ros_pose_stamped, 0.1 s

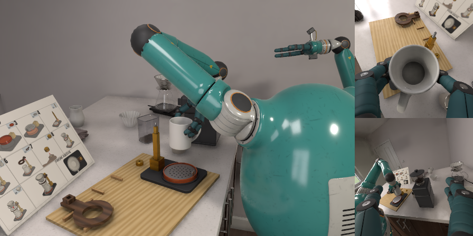R 400 -196 392, 26 96 -7, 92 -27 -30, 126, tips 0 -75 146, 12 74 147, -12 74 147. L 248 303 175, -18 63 -76, 96 28 1, 70, tips 0 45 146, 12 -43 147, -12 -42 147. Base. Camera -678 617 579, 89 -29 -35, -31 -95 -1
right_pose: {position: {x: 0.3996, y: -0.1957, z: 0.3919}, orientation: {x: -0.639, y: -0.353, z: -0.474, w: 0.492}}
right_gripper: {position: 0.1261}
right_thumb: {thumb_x: 0.0000, thumb_y: -0.0749, thumb_z: 0.1456}
right_index: {index_x: 0.0115, index_y: 0.0736, index_z: 0.1467}
right_middle: {middle_x: -0.0115, middle_y: 0.0736, middle_z: 0.1467}
left_pose: {position: {x: 0.2484, y: 0.3031, z: 0.1746}, orientation: {x: -0.560, y: -0.752, z: -0.212, w: 0.275}}
left_gripper: {position: 0.0704}
left_thumb: {thumb_x: 0.0000, thumb_y: 0.0450, thumb_z: 0.1455}
left_index: {index_x: 0.0115, index_y: -0.0428, index_z: 0.1466}
left_middle: {middle_x: -0.0115, middle_y: -0.0423, middle_z: 0.1466}
base: {forward: 0.0000, left: 0.0000, turn_left: 0.000}

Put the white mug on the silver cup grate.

right_pose: {position: {x: 0.3997, y: -0.1952, z: 0.3917}, orientation: {x: -0.640, y: -0.353, z: -0.474, w: 0.492}}
left_pose: {position: {x: 0.2276, y: 0.3098, z: 0.1598}, orientation: {x: -0.464, y: -0.816, z: -0.172, w: 0.299}}
left_gripper: {position: 0.0557}
left_thumb: {thumb_x: 0.0000, thumb_y: 0.0163, thumb_z: 0.1404}
left_index: {index_x: 0.0115, index_y: -0.0206, index_z: 0.1435}
left_middle: {middle_x: -0.0115, middle_y: -0.0189, middle_z: 0.1426}
base: {forward: 0.0001, left: -0.0001, turn_left: 0.000}
